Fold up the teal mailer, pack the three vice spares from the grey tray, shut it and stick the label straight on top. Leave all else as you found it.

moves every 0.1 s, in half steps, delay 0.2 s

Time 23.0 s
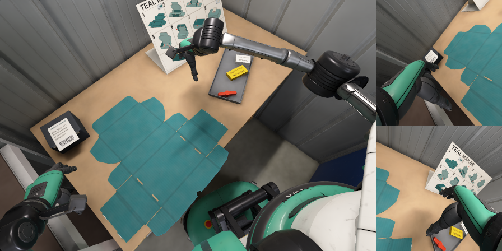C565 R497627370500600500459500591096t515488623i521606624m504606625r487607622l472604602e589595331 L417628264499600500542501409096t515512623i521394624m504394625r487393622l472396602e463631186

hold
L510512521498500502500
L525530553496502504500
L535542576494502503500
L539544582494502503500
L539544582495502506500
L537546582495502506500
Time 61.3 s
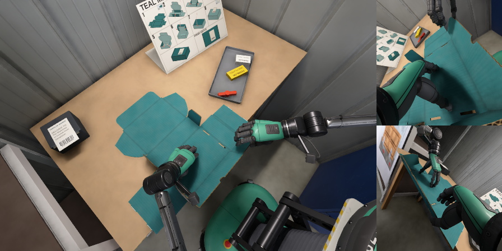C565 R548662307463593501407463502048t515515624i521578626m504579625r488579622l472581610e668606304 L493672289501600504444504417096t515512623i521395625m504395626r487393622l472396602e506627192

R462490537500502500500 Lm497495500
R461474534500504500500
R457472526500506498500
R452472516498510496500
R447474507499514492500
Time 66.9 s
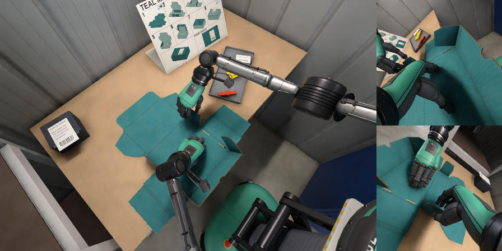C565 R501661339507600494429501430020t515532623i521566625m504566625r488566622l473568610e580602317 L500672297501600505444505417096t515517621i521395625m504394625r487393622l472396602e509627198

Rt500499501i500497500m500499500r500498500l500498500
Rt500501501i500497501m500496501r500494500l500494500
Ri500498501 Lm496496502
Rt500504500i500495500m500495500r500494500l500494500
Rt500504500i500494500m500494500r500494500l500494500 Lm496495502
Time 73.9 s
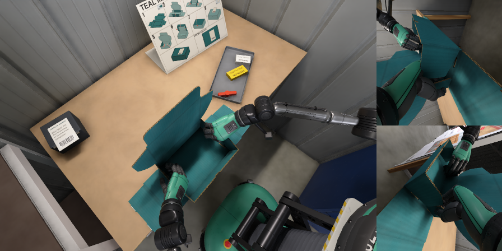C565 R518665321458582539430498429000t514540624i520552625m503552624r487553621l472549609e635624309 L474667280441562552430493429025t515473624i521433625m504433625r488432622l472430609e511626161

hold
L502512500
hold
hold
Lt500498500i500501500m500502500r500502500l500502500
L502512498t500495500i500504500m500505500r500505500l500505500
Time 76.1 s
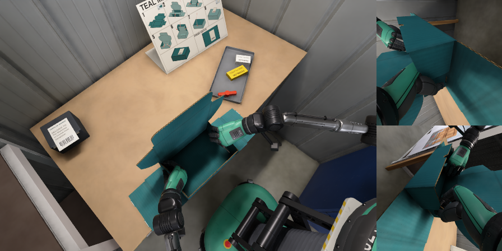C565 R524665317464582544421498439000t514539624i522552626m503552624r487553621l472549609e641626303 L473670284441560554424481438000t516458624i522444626m504448625r487451622l472449609e507626166

Rt501499500i500503500m500502500r500503500l500502500 Lt501469484i496518492
R500508500t501495500i500507500m500506500r500507500l501507500
Rt501489500i500512500m500511501r500511500l503517500
Rt501485500i500515500m501513501r500515500l504526499 Lm502508496r500503499
Rt501483500i501517500m501514501r500517500l501521500
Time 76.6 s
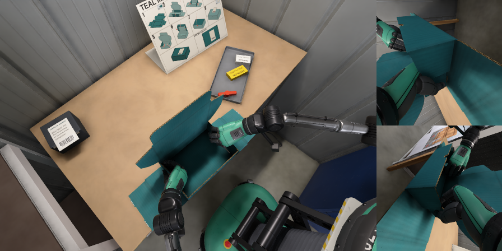C565 R524666317465583543420498439009t514534624i520558625m503558624r487560621l471556609e641626303 L473669284441559555424480438000t518459624i525445625m503450624r488453621l472450609e507626166

Rt500483500i501518500m501515501l500515500 Li494519491
Rt500483500i501518500m500517501r500517500l499514500 Lr500501499
Rt500482500i500517500m500518500r500517500l500515498
Rt500482500i500517500m500520500r500519500l500514495
Rt501484499i500513500m500520500r500515500l500512494 Lt500467483r501502499
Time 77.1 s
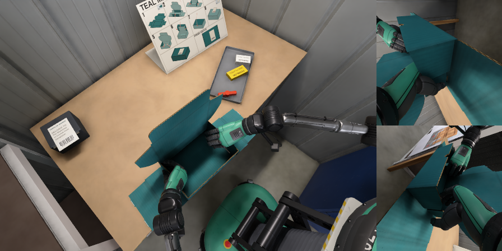C565 R524667317465583543420498439062t515508624i521587626m504583626r487585622l472589609e641626303 L473669284440559555424480438000t518460625i526446625m504450625r487453621l472450609e507626166

Rt500489498i500508499l500510495
Ri500505498r500507500l499508496
Lt499467483i493518491r501503498
L502510498
hold
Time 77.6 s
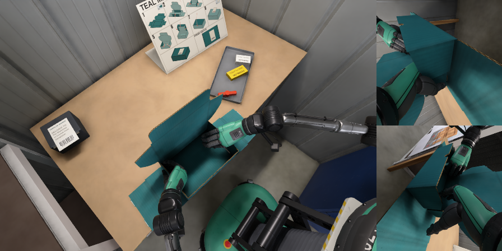C565 R524667317465583543420498439096t515488623i521602625m504606626r487605622l472604603e641626303 L473669284440559555424480438000t518460625i526447625m504450625r488453621l472450609e507625166

hold
hold
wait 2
R500496500
R504470496489494505500
R509444495479486510500
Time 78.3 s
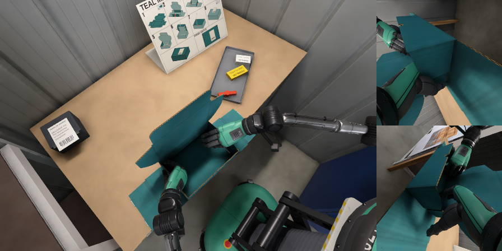C565 R524666317465583543420498439096t515487623i521602626m504606626r487607622l472605602e641626303 L473669284441559554424480438000t517459624i524446625m504450625r488453621l472450609e507625166

R513432495475482512500
R514436495475482512500 Li496520490r500502499
R529460509472492516500
R546484520470502519500e557478487 Li497519491
R556500527470506519500e561488468 Li500517492m501509495r500503499
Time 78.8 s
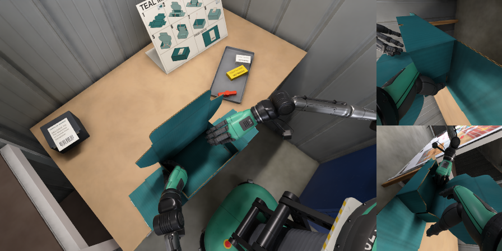C565 R528652315452585520430476433096t515487623i521602626m504606626r487607622l472605602e649617310 L474669284441559554424480439000t516459624i519445625m503449625r488453621l472450609e507625166

R558502527470508519500e550500454
R556504529470508521500e541510444
R556506525470508521500 Lt502470484i503516493m503511494r501504498
R556508525472510519500
R556514523472512519500 Lm501510494
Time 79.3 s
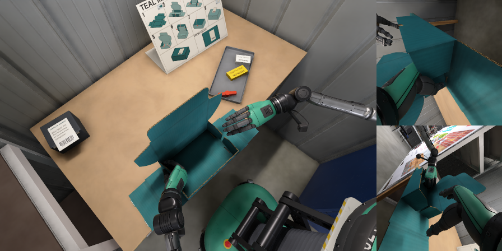C565 R543651321436577501434445448096t515487623i521602626m504606626r487607622l472605602e661617298 L474669284441559554424480439000t515458624i516445625m504449625r487453621l472450609e507626166

R556520523474516520500 Lt501469484m498509495
R556526521474520518500
R552534519476524516500
R548540519481526512500 Li503517493m501510494
R545546516485530509500e498512440
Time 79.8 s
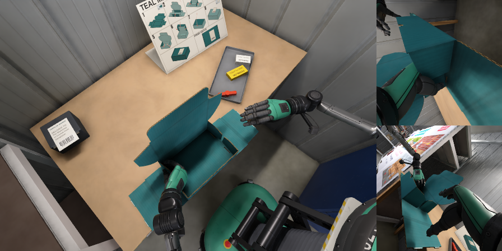C565 R557656326423563496440425474096t515487623i521602626m504606626r487607622l472605602e663623280 L474669284441560554424480439000t515458624i516445625m503449625r488453621l472450609e507626166

R541550514487534507500e496510439
R537552511489534505500
R535552511492536503500
R531554511492536501500
R531554511492536501500
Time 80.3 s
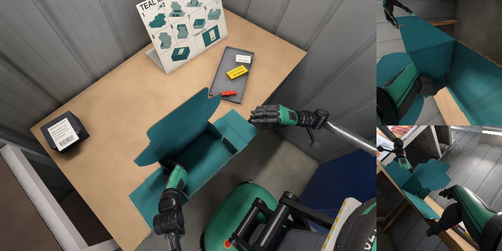C565 R568668331419558513442419501096t515487623i521602626m504606626r487607622l472605602e660626263 L474669284441560554424480439000t514458624i516445625m503449625r488453621l472450609e507626166

R529552511492536503500
R527548509492532503500 Lt501470485i503518492
R516530505496520502500
hold
hold
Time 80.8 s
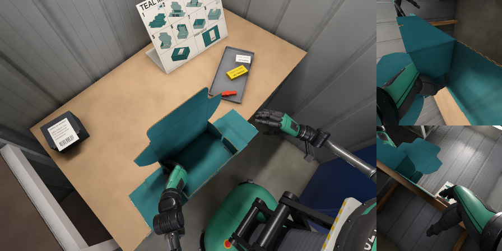C565 R576681334424557532447418522096t515487623i521602625m504606626r487607622l472605602e652630251 L474669284441560554424480439000t514458624i516445625m503449625r487453621l472450609e507626166

hold
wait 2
R500498496
Li503519491r501503499
R500498498
hold
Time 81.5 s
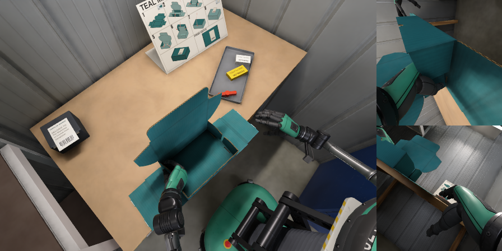C565 R576681333425557532447418522096t515487623i521602625m504606626r487607622l472605602e652629250 L474669284441560554424480439000t514458624i517445625m503449625r487453621l472450609e507626166

Lt498468484i497516493m502509496r500502499
hold
hold
hold
Lt498467483m500507496
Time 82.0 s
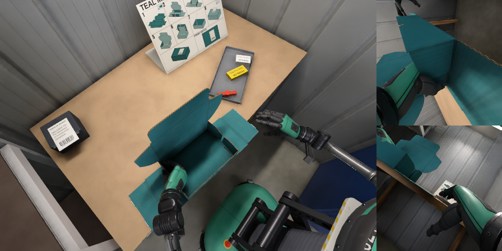C565 R576680333425557532447418522096t515487623i521602625m504606626r487607622l472605602e652629250 L473669284440559555424480438000t516460625i524447625m504450625r487453621l472450609e507626166

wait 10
Li495516492
hold
hold
Lt501469484i503516493m501509495r501504498
hold
hold
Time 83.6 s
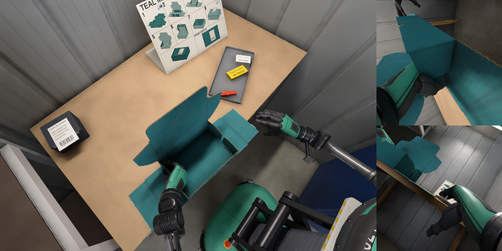C565 R576680333425557532447418522096t515487623i521602625m504606626r487607622l472605602e652629250 L473669284441559554424480439000t514459624i517446625m505449625r487453621l472450609e507626166

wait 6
Li503517492r501503498
hold
hold
Lt497467483i494514494m499507496r501503498
hold
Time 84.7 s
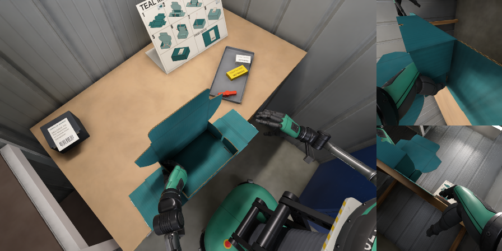C565 R576680333425557532447418522096t515487623i521602625m504606626r487607622l472605602e652629250 L473669284440559555424480438000t517461625i526448624m505450624r488453621l472450609e507626166

hold
Lt500468483i499516492m501508496
hold
hold
hold
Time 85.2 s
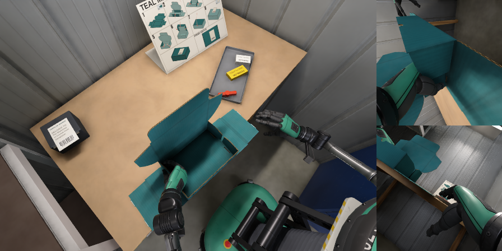C565 R576680333425557532447418522096t515487623i521603625m504606626r487607622l472605602e652629250 L473669284441559554424480439000t515459624i521445625m504449625r488453621l472450609e507626166

hold
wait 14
R498506500 Lt500469484i498518491r500503499
R498538502500504500500e483510510
R494568501500508502500e462520517
R481570490500506502500e453522512 Li503518492m501509495r501505498
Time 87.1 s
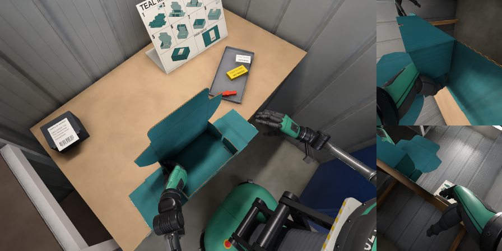C565 R576684333425557533447418523096t515487623i521603625m504606626r487607622l472605602e650630251 L473669284441559554424480439000t514458624i516446624m504449625r487452621l472450609e507626166

R466552479500504502500e456518502
R453526469500502500500e469510487
R451498467500500498500e484500476 Li495516492r501502499
R472464481500496498500e514490475 Lt499466483i494513494m500506497r501501499
R494436497500492498500m501500499
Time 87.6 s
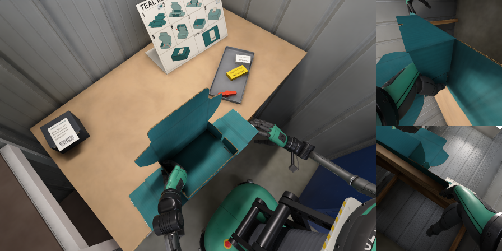C565 R567694328425556536449417524096t515487623i521603625m503606626r487607622l472605602e641634250 L473669284440559555424480438000t516461625i526448624m505450624r488454621l472450609e507626166

R501426508500482496500r500502499 Li496514493r501503498
R495426510502474496500
R489432507506468497500m500501500 Li498517492m501508496
R484438504508466497500t500508502i500498501m500497500r500497500l500498501e546484565 Lr500502499
R476442504510464497500i500496500m500495500r500495500l500497502
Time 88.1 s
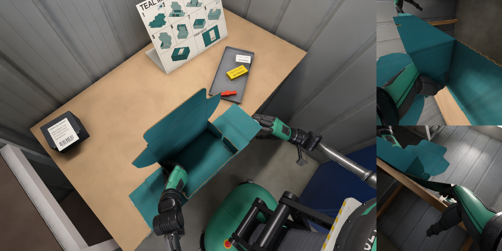C565 R565676328422558523443419513096t515487623i521604625m504606625r487607621l472605602e653630254 L473669284441559554424480438000t515459624i518445625m504449625r489454620l472450609e507626166

R472442503512464499500i500496500m500495500r500495500
R466448501514464499500t500504501i500499500m500499500r500495500l500497502
R460452498516466499500t500511501i500496501m500498500l500497502
R454456496518468498500t501518501i500492502m500496500 Li503519492r499500500
R453458492520468498500t501519501i500491502m500495501r500496500l501496502
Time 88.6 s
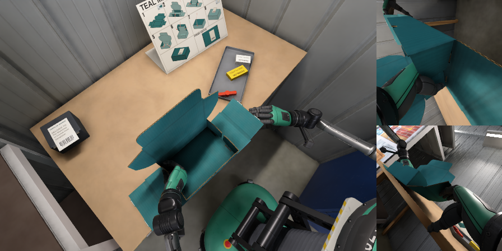C565 R557662328419558504442420484085t515499625i521599626m504600625r488599621l472600605e659627272 L473669284441559554424480439000t515459624i517445625m505449625r488454620l472450609e507625166

R447460487522468500500t501525498i500486501m500492500r500494500l500496502e486496565
R444462481522470500500t501526495i500485499m500491499r500493500l500496502 Lt500469484i500519491r501501500
R440466476522474498500t501522494i500483497m500487499l500496501
R438470474522476498500t499480500i500504498m500496500r500493500l500493502
R442480475520478496500t499470502i500512499m500503500r500497500l500498501
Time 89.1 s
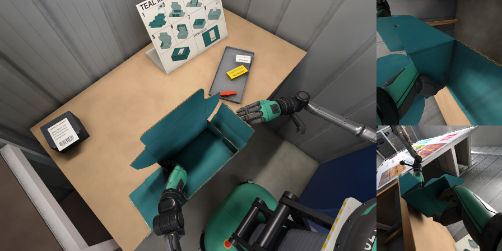C565 R543652323420560493450427454030t516536622i521576626m504584625r488592621l472593608e654627288 L473669284441559554424480438000t515459624i519445625m505449625r488454620l472450609e507626166

R450488477518482496500t499474502i500513500m500507501
R456496478518486496500i500509500m500504500
R458500478519490494500i500507500e477494530
R461506482519496490500
R469514485519500486500i500506499
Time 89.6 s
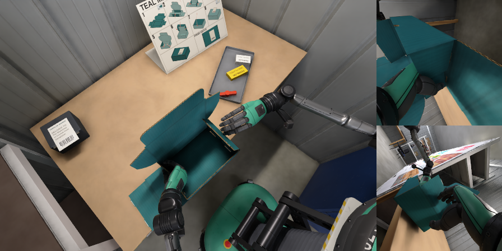C565 R531649318424564491456438435065t515506624i521585625m504588625r488588621l472591609e647627296 L473669284441559554424480439000t515459624i519445625m505449625r488454620l472450609e507626166

R475518488520504484500 Lt501469484r500504498
R479520488522506482500t500502500i501499500m500498500r500498500l500498501
R481522488522510482500t500503500i501497501m500499500
R485522489520512482500t500510500i500493501m500498500 Lr501502499
R491522493520512482500t501517499i500489500m500496500
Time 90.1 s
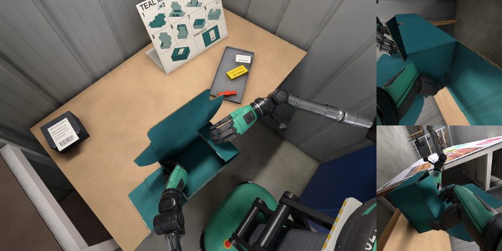C565 R524654314435576508445460426067t515507624i521591625m504587625r488587621l472589609e645623304 L474669284441559554424480439000t515459624i519445625m505449625r487453621l472450609e507625166

R496524498522512482500t501516499i500489500m500495500
R500526500522514482500t500492500i500499500m500501500 Lr501504498
R502526498518514484500t500495500i500498500m500498500r500497500l500499500 L500508498500500498500
R502524500513512487500t501500500m500499500r500492500l500494500
R504524502511508489500t500510499i500495500m500497500r500492500l500491500
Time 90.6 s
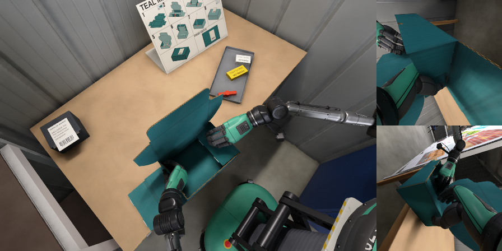C565 R524660314450582529432483429055t515514624i521583625m504584625r488586621l472588609e644622306 L474669284441559555424480439000t515459624i519445625m505449625r488453621l472450609e507625166

R504522502509506493500
R504522502505504494500t500506500r500497500
R502518504503504494500t500504500i501497500m500498500r500497500l500498500
R504516504502502496500t500503500i501497500m500497500l500498500
R504514504t500503500i501496500m500497500r500497500l500497500
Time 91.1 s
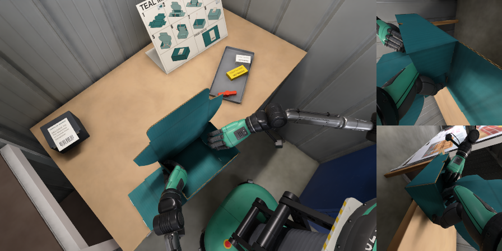C565 R525665314457583536427492432041t515524624i520579625m504581625r488577622l472579609e644624304 L474669284441559555424480439000t515459624i519445625m505449625r488453621l472450609e507625166

R504516504t500503500i500496500m500497500r500497500l500497500
R504518504502498496500t500504500i500496500m500497500
R501518506503498494500t500505499i500495500m500497500r500497500l500497500 Li501517492r501505497
R500514504t500506499i500494500m500496500
R498506500t500506498i500493499m500496499r500497500l500497500 Li499515493
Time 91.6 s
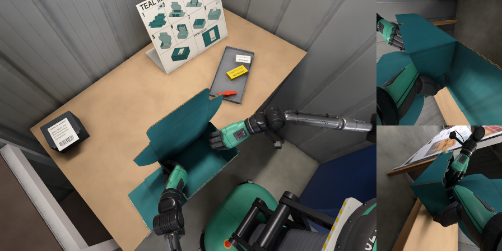C565 R526668315458583537427494431031t516530623i520576625m504576625r488573622l472575609e643624304 L474669284441559555424480439000t515459624i521445625m505449625r488453621l472450609e507625166

R498502500500500502500t500506498i500493499m500496499r500497500l501497500 Li495510496m499507496r501504498
R498502502498500502500t501507498i500493499m500497499
R500502502498500504500t501509498 L502508498t501468484i497513495m500506497
R502500504498500504500t501510498i500493499m500498500r500499500l500499500 Li499516493r501505497
R504500504498500504500t501511497i500491498m500498500l500499500
